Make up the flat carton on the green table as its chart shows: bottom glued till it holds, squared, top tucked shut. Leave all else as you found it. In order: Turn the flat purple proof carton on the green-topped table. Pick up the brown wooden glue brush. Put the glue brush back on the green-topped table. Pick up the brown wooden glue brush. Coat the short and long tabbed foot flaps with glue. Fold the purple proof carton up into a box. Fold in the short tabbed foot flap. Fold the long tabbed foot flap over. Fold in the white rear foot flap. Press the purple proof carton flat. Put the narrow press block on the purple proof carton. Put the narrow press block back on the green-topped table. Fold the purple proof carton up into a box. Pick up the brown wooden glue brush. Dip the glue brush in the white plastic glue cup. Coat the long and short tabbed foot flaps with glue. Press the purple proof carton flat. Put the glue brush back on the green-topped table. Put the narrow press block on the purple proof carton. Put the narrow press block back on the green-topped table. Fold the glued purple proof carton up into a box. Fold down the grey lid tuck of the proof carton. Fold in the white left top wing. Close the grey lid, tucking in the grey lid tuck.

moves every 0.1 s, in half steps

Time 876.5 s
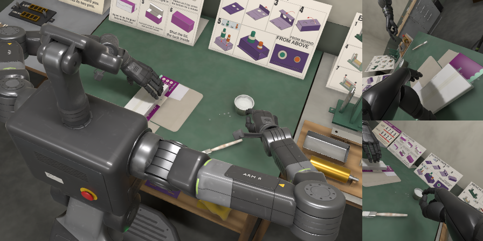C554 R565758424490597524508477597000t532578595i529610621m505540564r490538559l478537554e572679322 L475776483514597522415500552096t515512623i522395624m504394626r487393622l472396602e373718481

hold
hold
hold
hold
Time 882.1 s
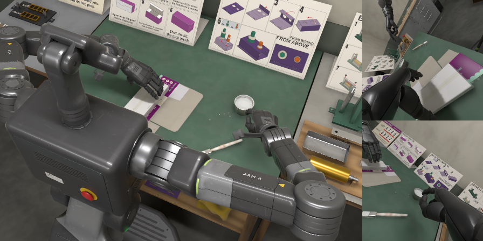C554 R565758424490597524508477597000t532578595i529610621m505540564r490538559l478537554e572679322 L475776483514597522415500552096t515512623i522395624m504394626r487393622l472396602e373718481

hold
hold
hold
hold
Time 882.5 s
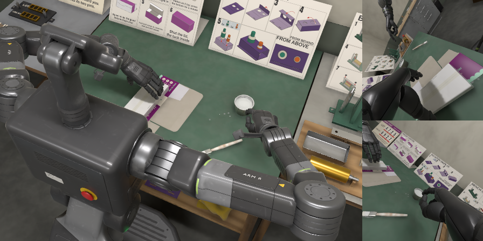C554 R565758424490597524508477597000t532578595i529610621m505540564r490538559l478537554e572679322 L475776483514597522415500552096t515512623i522395624m504394626r487393622l472396602e373718481

hold
hold
hold
hold
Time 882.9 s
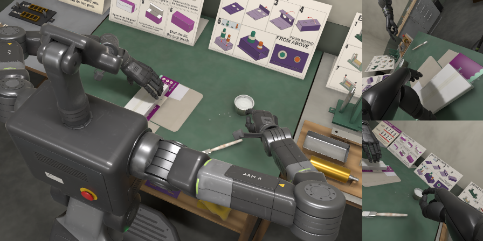C554 R565758424490597524508477597000t532578595i529610621m505540564r490538559l478537554e572679322 L475776483514597522415500552096t515512623i522395624m504394626r487393622l472396602e373718481

hold
hold
hold
hold
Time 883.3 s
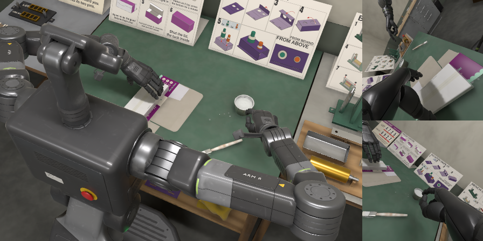C554 R565758424490597524508477597000t532578595i529610621m505540564r490538559l478537554e572679322 L475776483514597522415500552096t515512623i522395624m504394626r487393622l472396602e373718481

hold
hold
hold
hold
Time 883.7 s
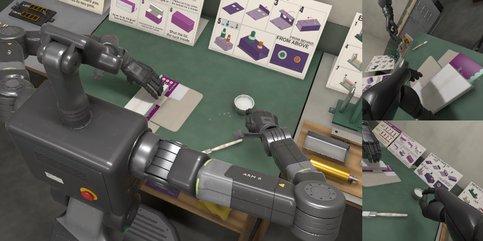C554 R565758424490597524508477597000t532578595i529610621m505540564r490538559l478537554e572679322 L475776483514597522415500552096t515512623i522395624m504394626r487393622l472396602e373718481

hold
hold
hold
hold
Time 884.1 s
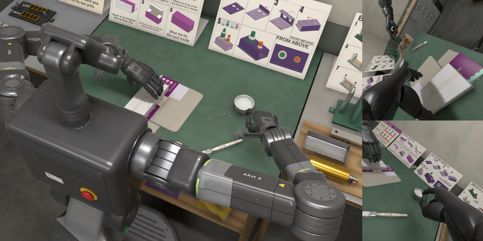C554 R565758424490597524508477597000t532578595i529610621m505540564r490538559l478537554e572679322 L475776483514597522415500552096t515512623i522395624m504394626r487393622l472396602e373718481

hold
hold
hold
hold
